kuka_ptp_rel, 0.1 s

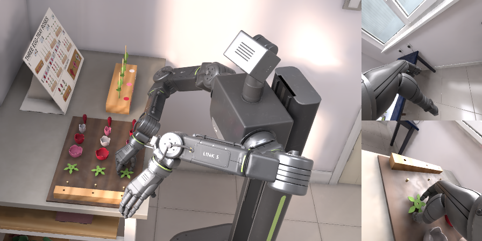R joints 31 54 -60 129 23 -69 53, 419 -146 22, 0 0 -100, 96 30 0, 21, tips 12 16 104, 12 63 105, 6 36 62, -8 34 55, -17 33 50. L joints -17 131 32 118 93 -65 73, 484 273 353, 0 0 -100, -94 -34 0, 81, tips 13 10 103, 18 -89 104, 3 -90 105, -11 -90 102, -24 -88 86. Torso joints 687. Base. Camera 726 1116 1402, -28 -71 -65, -95 29 10

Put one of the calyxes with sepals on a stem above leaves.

R: GRIP(14.2)
R: SET_thumb({thumb_x -0.1, thumb_y 2.6, thumb_z 0.0})
R: SET_index({index_x 0.0, index_y -1.9, index_z 0.0})
